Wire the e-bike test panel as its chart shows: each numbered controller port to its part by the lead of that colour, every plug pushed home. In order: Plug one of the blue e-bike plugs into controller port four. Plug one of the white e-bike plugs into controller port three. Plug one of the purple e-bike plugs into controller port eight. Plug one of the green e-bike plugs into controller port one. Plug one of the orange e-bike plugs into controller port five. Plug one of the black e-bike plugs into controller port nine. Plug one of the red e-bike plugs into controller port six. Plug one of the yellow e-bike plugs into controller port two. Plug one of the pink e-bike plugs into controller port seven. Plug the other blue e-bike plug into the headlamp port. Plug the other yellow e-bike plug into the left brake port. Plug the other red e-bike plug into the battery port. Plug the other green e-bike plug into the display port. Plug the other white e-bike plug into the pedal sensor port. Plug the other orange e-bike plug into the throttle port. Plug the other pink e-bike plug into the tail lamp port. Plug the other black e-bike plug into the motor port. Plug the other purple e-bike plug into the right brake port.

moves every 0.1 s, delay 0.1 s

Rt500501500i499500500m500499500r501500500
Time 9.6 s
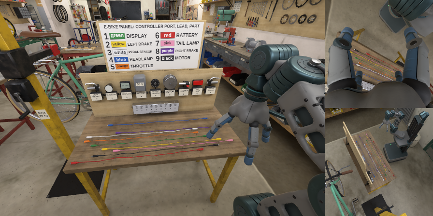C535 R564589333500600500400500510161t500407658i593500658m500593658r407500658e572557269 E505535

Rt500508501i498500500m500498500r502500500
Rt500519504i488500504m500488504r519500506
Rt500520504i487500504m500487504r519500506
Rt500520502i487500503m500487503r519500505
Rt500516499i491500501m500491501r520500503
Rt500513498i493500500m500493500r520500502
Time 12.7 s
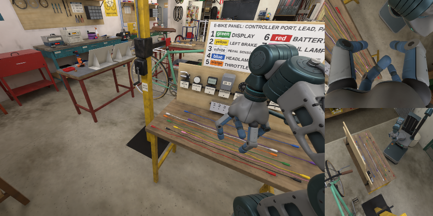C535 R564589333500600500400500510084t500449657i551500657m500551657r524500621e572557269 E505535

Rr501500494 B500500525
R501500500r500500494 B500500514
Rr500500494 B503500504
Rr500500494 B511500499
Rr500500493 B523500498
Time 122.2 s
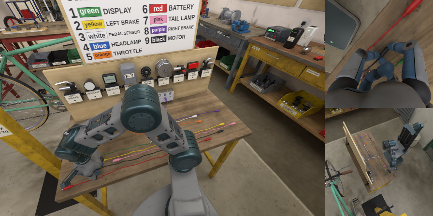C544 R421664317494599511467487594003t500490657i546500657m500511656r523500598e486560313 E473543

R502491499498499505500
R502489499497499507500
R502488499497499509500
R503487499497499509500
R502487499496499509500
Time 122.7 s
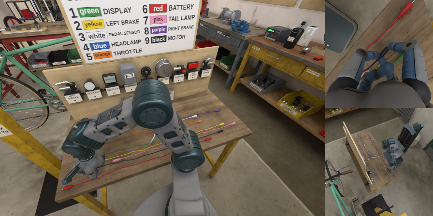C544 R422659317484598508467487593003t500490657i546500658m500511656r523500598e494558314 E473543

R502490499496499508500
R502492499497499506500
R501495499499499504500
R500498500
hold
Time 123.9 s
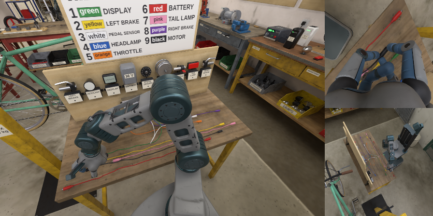C544 R422654316471596503467487593003t500490657i540500658m500511656r523500598e504555315 E473543

Ri490500500
Ri488500499
Ri487500498
hold
hold
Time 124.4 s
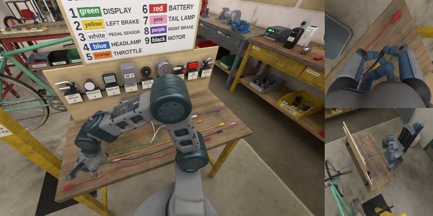C544 R422654316471596503467487593003t500490657i528500659m500511656r523500598e504555315 E473543

hold
hold
R501498500
R505490501500501500500i497500498
R511481504500503500500i496500498
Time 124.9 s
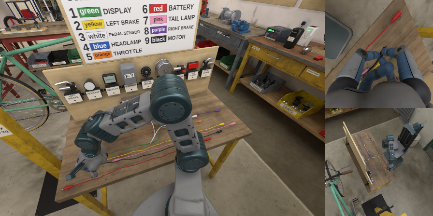C544 R423654316471596503467487593003t500490657i524500658m500511656r523500598e504555315 E473543

R521478513499507502500i495500498
R531481523498511504500
R538488531497514505500
R540493534497516506500i499500500
R540496535498517506500
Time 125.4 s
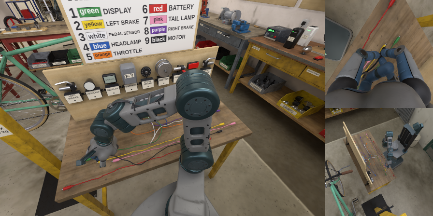C544 R435645325466594505482488598003t500490657i521500657m500511656r523500598e521552316 E473543

R540496535498518506500
R540496535499518506500
R539497535499517506500
R539497534500517506500
R540496534500517506500
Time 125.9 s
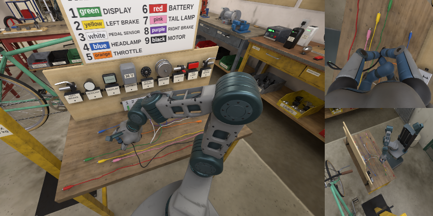C544 R456643344458590514514491599003t500490657i521500657m500511656r523500598e543551311 E473543

R540496534500517506500
R539497534501517506500
R538497534502517506500
R538497534502518506500
R538496534502518506500
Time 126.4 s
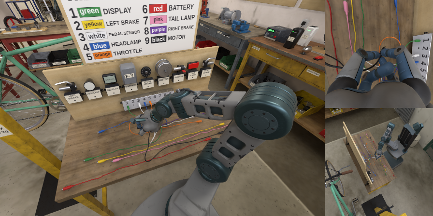C544 R477641362455584529545494589003t500490657i521500657m500511656r523500598e554552301 E473543

R538496534503517505500
R538496533503517505500
R538497533504517506500e505499497
R538497533504518505500
R538497532504518505500i501500500
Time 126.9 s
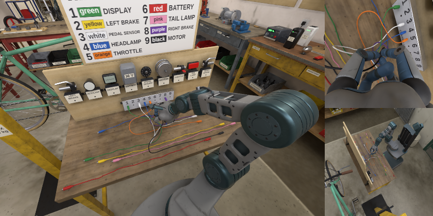C544 R497638380458578546571496570003t500490657i521500657m500511656r523500598e557551296 E473543

R535496535505517505500i503500501
R536497534505517505500i504500501
R536498535505517504500i502500501
R530501538505516503500
R516508543504512502500i499500500
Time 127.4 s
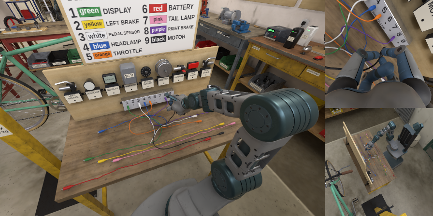C544 R517637399469570564589499545003t500490657i524500658m500511656r523500598e556552300 E473543

R502515544503507501500
R493521540
R490523531
R492523519
R494520511
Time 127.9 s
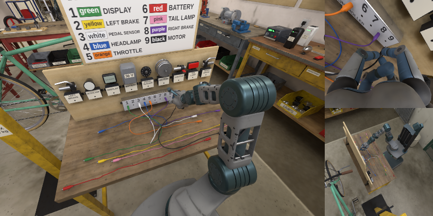C544 R520645419475567570594500534003t500490657i523500658m500511656r523500598e550555320 E473543

R496512505
hold
hold
hold
hold
R499500504500500501500
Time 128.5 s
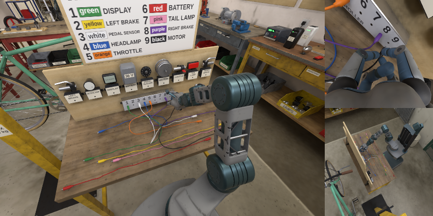C544 R518650422475567570594499534003t500490657i523500658m500511656r523500598e548558326 E473543

R498501508501500501500
R497501509
R497500507501499501500
R498499505
R500500504
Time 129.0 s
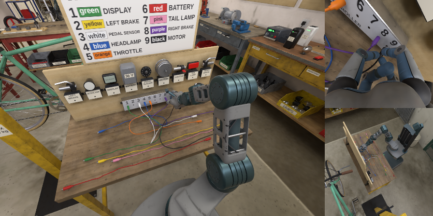C544 R517650426474566570594501534003t500490657i523500658m500511656r523500598e548559328 E473543

R499499502
hold
hold
hold
R499501503i499500499
R498501506i498500499
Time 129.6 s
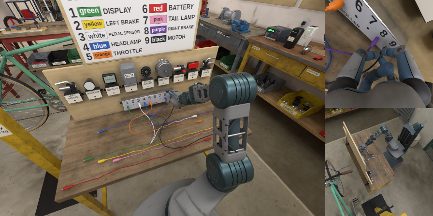C544 R517650427474566571594501535003t500490657i523500658m500511656r523500598e548559329 E473543

R497500507i497500498
R497499508i497500499
R497500509
R497500510
hold
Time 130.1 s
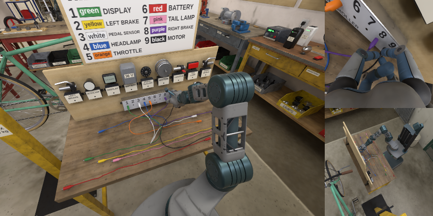C543 R516651429474566570594501535002t500490657i522500657m500511656r523500598e547559331 E473543

R497499507
hold
hold
hold
hold
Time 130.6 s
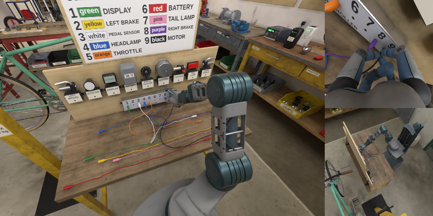C543 R516650430474566570594501534002t500490657i521500657m500511656r523500598e547560332 E473543

hold
hold
hold
hold
R499500501
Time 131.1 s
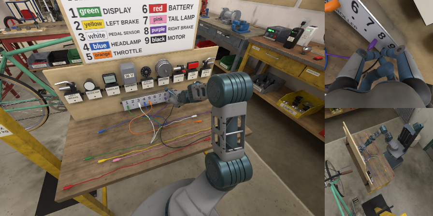C543 R516650430474566570594501534002t500490657i521500657m500511656r523500598e547560332 E473543

R500500497
R501500494
R503500490i501500501
R505500489i502500501
R505500490i503500501
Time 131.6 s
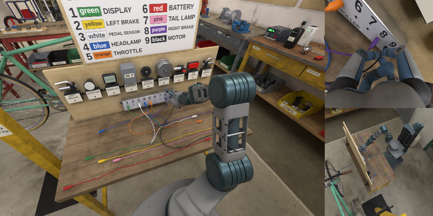C544 R517650426474566571594501535002t500490656i522500658m500511656r523500598e547559330 E473543

R503500493i501500500
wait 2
Ri499500499
Ri499500500
R500500499t500494501i507500499m500505501
hold
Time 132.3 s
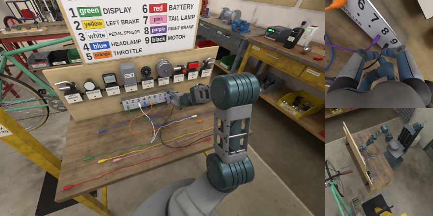C544 R518650424473566571594501535002t500490657i522500657m500511656r523500598e548558327 E473543

R499500499i508500499
R499500500i510500500
Ri511500500
Ri512500501
Ri511500501
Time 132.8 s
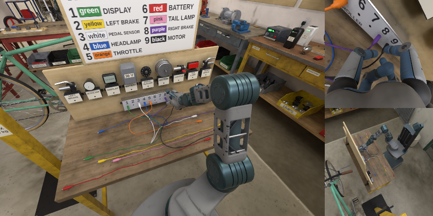C544 R517650424474566571594501535013t500484658i535500657m500516657r523500598e548558328 E473543

hold
Ri504500500
hold
hold
R502490494500501500500
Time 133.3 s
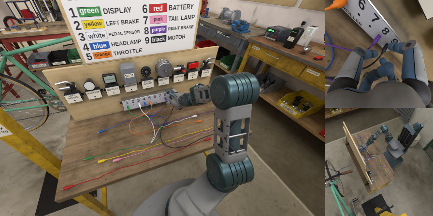C544 R517650424474566571594501535013t500484658i545500658m500516657r523500598e548558328 E473543

R505481488499502500500
R510478480496507499500
R513484475493512499500
R513491474492515499500
R514497476491516499500
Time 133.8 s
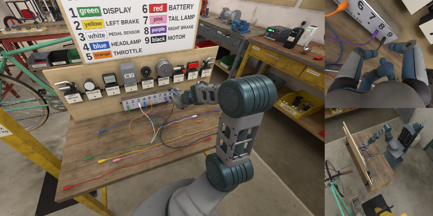C544 R522642415482570569597502523013t500484658i545500657m500516657r523500598e550554316 E473543

R514500477491517500500
R514501477491517500500
R514501477490517500500
R514502477490517501500
R514501477491517502500
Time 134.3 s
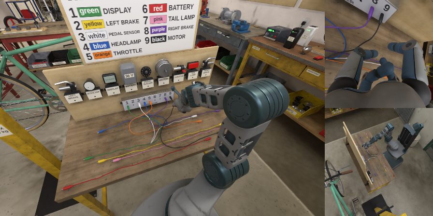C544 R530643403501581559600504493013t500484658i545500657m500516657r523500598e550552308 E473543

R514501477491517503500
R515501477491517503500
R515501478491517503500
R515501477491517504500
R515502477491517505500
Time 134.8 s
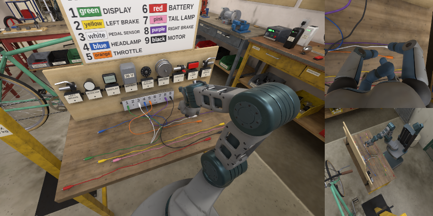C544 R538643390511589544593506463013t500484658i545500657m500516657r523500598e552551303 E473543

R516502477492517505500
R516501478493517505500
R516501477493517506500
R516501477493516507500e509500489
R516502477493516507500
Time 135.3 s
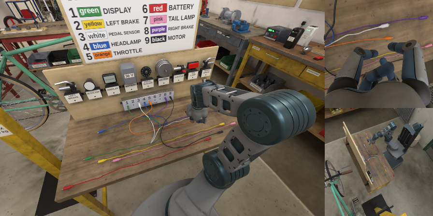C544 R546644377513595528576509436013t500484658i545500657m500516657r523500598e554552297 E473543

R517502476494516507500
R516501477495516508500
R516501476495516509500
R517502476496517509500
R517504478496516508500
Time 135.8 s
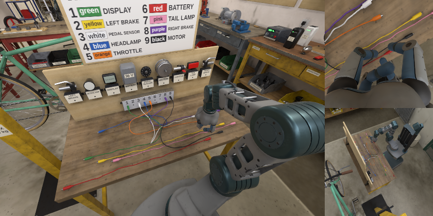C544 R555645365505599516552511415013t500484658i545500657m500516657r523500598e558552289 E473543

R514513482497513507500
R510522488498509505500
R505526495499505503500
R501523500
R500514502
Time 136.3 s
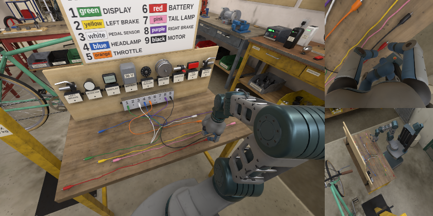C544 R560654358498599512535512407013t500484658i545500657m500516657r523500598e558552288 E473543

R500505501
hold
hold
hold
R499501501498500499500
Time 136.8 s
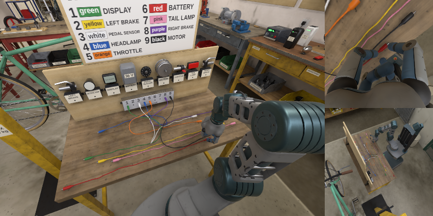C544 R560657358498599512535512407013t500484658i545500657m500516657r523500598e558551291 E473543

R499503502495500498500
R499504503493500498500
R499504502493500498500
R499504502493501497500
R499504503493501497500
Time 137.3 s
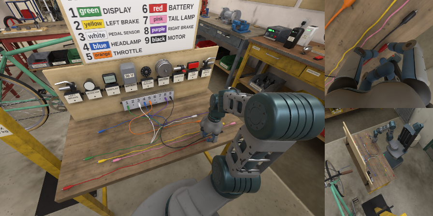C544 R559658359501600503535502406013t500484658i545500657m500516657r523500598e558551297 E473543

R499504503492500497500
R499504503493500497500
R499506502494500498500
R500508501496500499500
R501509500
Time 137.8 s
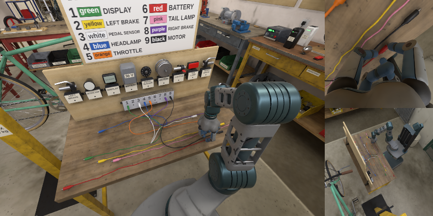C544 R559661360505599490534489407013t500484658i545500657m500516657r523500598e556552308 E473543

R500508500
hold
hold
hold
hold
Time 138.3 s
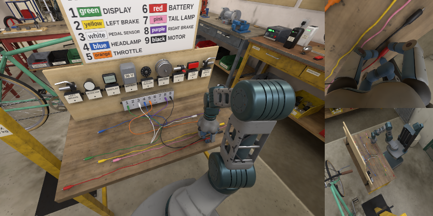C544 R559663360506599490534488407013t500484657i546500657m500516657r523500598e555553311 E473543

hold
R500501499499500501500
hold
hold
hold
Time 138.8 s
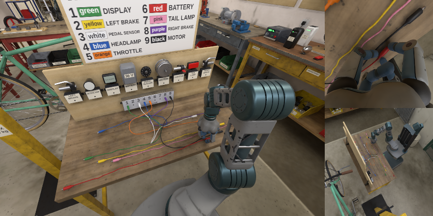C544 R559663360505599489534488407013t500484657i546500657m500516657r523500598e555553311 E473543

hold
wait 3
Rt500502500m500498500
hold
hold
Rt500502500m500497499
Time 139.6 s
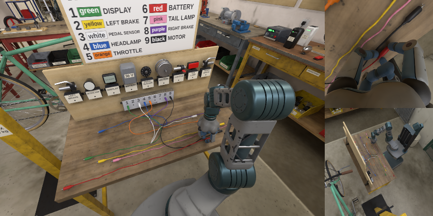C544 R559663360505599489534488407010t500486657i546500657m500515657r523500598e555553311 E473543

Rt500502500m500497499
Rt500503500m500497499
Rt500503499m500497499
Rt500504499m500497499
Rt500504498
Rt500504498m500497498
